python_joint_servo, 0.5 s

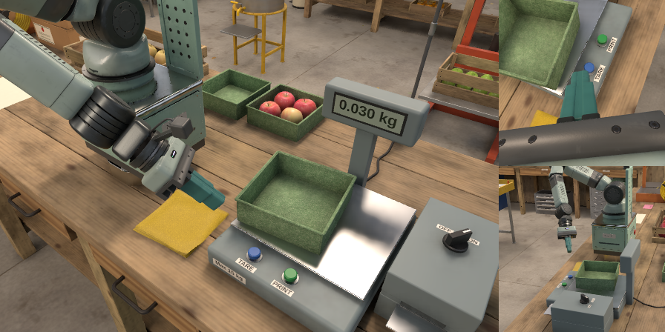R joints -4 58 56 133 -23 -4 119, 135 373 118, -36 63 -68, 85 53 3, 0. Camera 478 713 572, -62 -48 -62, -61 79 -1
arm.servo_j([-0.064, 1.006, 0.979, 2.329, -0.407, -0.073, 2.083])
arm.gripper.move(0.000)

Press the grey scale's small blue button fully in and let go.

arm.servo_j([-0.055, 1.095, 0.953, 2.312, -0.418, -0.103, 2.062])
